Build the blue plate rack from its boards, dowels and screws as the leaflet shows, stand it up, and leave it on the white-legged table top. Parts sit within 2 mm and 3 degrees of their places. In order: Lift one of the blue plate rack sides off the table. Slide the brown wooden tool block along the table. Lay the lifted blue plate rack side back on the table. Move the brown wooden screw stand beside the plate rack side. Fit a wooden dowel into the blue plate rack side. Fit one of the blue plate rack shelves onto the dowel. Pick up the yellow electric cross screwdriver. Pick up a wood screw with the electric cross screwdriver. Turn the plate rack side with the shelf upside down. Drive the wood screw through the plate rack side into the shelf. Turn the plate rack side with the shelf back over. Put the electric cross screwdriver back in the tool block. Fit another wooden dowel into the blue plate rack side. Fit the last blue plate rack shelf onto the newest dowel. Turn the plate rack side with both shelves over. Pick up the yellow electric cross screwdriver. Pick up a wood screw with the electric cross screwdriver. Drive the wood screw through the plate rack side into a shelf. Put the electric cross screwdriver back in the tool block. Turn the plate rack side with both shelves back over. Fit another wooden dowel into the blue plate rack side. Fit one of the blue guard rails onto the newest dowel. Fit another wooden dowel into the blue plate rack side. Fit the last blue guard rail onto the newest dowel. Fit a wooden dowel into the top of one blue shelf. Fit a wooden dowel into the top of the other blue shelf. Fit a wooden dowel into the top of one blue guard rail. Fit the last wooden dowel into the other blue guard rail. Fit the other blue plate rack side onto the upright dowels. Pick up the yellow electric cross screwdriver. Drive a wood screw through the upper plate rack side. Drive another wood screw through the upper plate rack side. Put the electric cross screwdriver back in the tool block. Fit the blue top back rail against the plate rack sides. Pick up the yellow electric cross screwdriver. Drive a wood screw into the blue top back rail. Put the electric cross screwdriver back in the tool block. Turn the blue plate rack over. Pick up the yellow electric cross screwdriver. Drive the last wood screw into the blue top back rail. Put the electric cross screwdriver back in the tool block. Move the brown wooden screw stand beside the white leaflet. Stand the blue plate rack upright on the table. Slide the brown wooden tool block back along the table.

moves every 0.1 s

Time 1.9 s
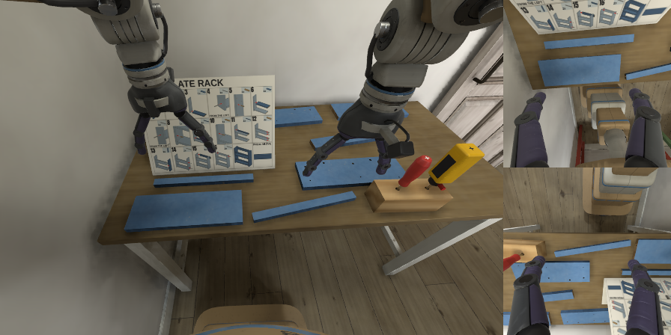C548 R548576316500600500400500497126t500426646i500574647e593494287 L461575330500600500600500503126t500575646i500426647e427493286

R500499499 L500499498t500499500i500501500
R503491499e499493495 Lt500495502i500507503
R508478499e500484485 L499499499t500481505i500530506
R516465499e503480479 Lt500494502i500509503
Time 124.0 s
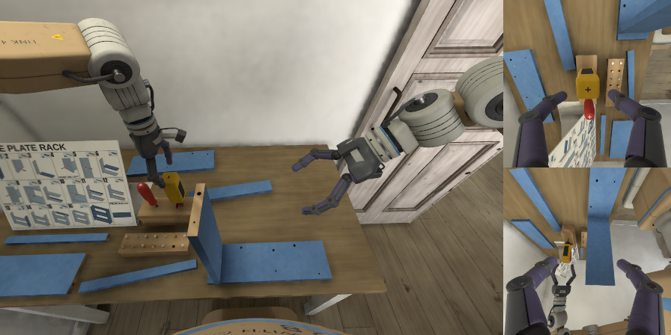C548 R529588315429570497504500400094t500444646i500555646e620554287 L443605340500600500504500400064t500541646i500461646e413519297

hold
L500507499
L499520499500501501500e505511504
L499532499e505517505
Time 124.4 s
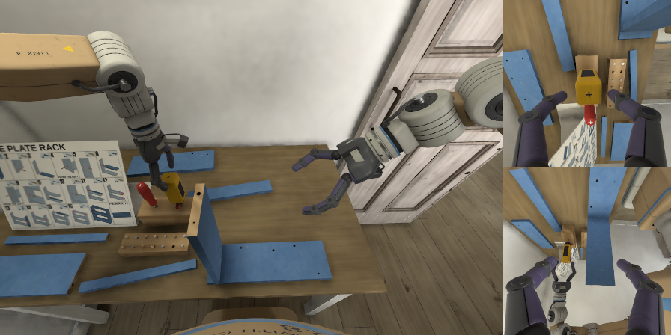C548 R529588315429570497504500400094t500444646i500555646e619554287 L443610340500600500503500400064t500541646i500461646e414522298

L499539498
L499538498
L499535499
L499529498
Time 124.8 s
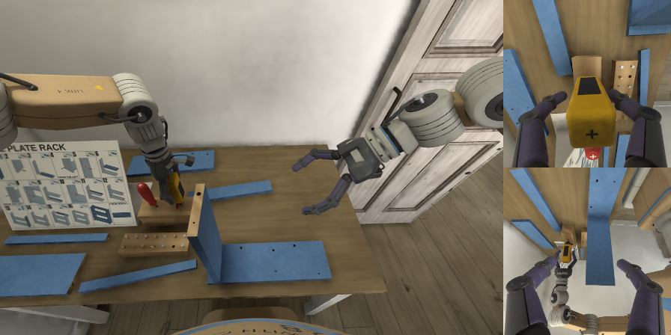C548 R529588315429570497504500400094t500444646i500555646e619554287 L443628340499600499503499400064t500541646i500461646e416532300

L499522498
L499513499
L500505498
hold
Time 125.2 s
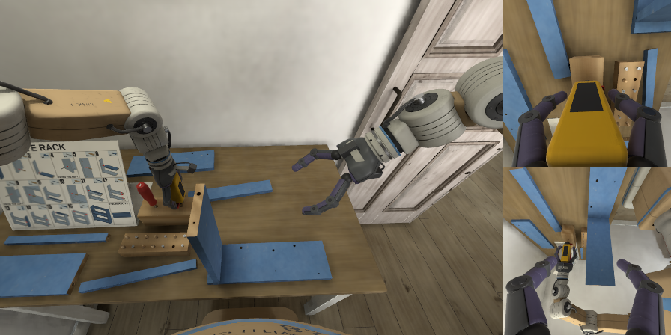C548 R529588315429570497504500400094t500444646i500555646e619554287 L443633340499600500503500400064t500541646i500461646e416537301

hold
hold
Lt500495500i500505500
hold
Lt500495500i500505500
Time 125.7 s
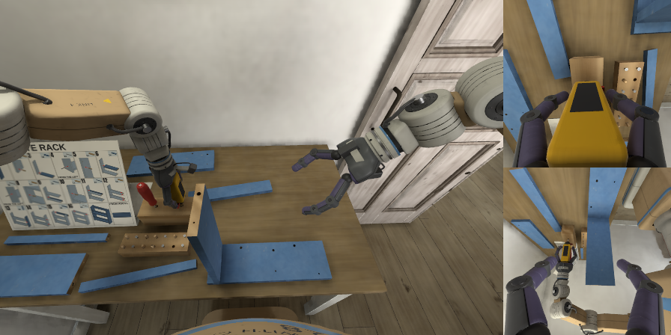C548 R529588315429570497504500400094t500444646i500555646e619554287 L443633340500600500503500400057t500537646i500464646e416537301

Lt500495500i500505500
Lt500495500i500505500
Lt500495500i500505500
Lt500495500i500505500
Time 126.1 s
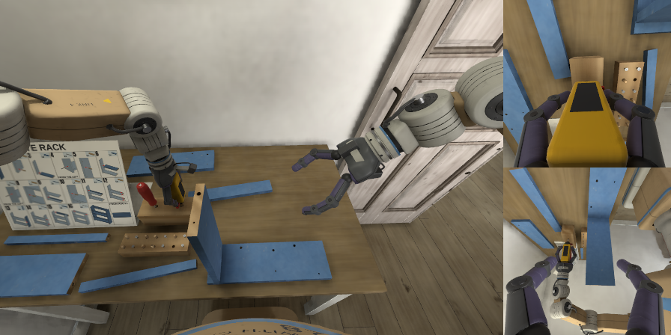C548 R529588315429570497504500400094t500444646i500555646e619554287 L443633340500600500503500400046t500531646i500469646e416537301

Lt500495500i500505500
Lt500495500i500505500
Lt500501500i500505500
Lt500486496i500520494
Lt500471488i500539481
Lt500461480i500550468
hold
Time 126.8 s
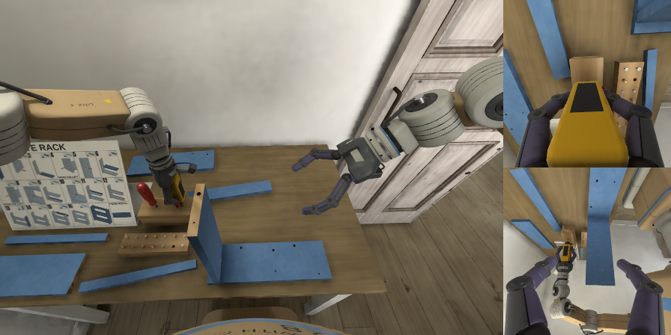C548 R529588315429570497504500400094t500444646i500555646e619554287 L443633340500600500503500400035t500526645i500475646e416537301

Lt500462480i500551468
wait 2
L499492499
L499485499
L499479498
